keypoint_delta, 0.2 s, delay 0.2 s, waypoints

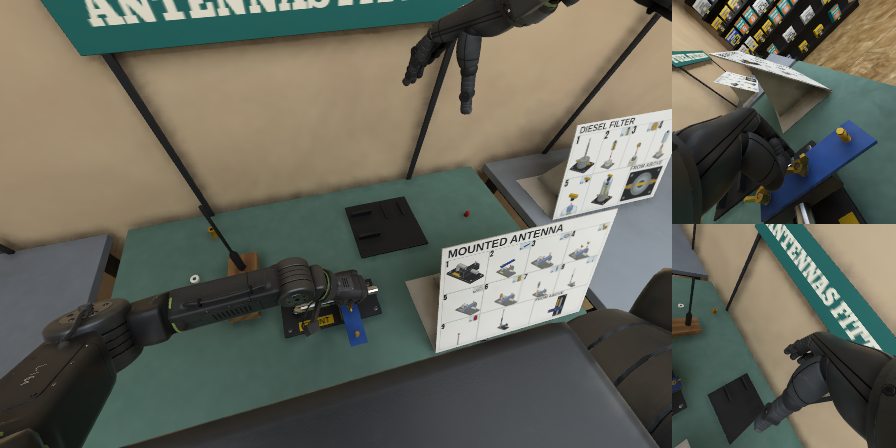R 141 191 361, -1 100 0, -63 0 78, 81, tips 13 -10 103, 18 89 104, 3 90 105, -11 90 102, -24 88 86. L 46 600 200, 15 99 4, -96 15 -24, 0, tips 18 -37 67, 14 -40 105, 5 -37 63, -8 -34 55, -19 -33 50. Base. Head -14 55. Camera 710, 0 82 57, 100 0 0

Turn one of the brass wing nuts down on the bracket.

R499500499501500501502500502t500500500 L490505480500500500500500500t499501500i500500500m500501500r500500500l501501500 B500501500
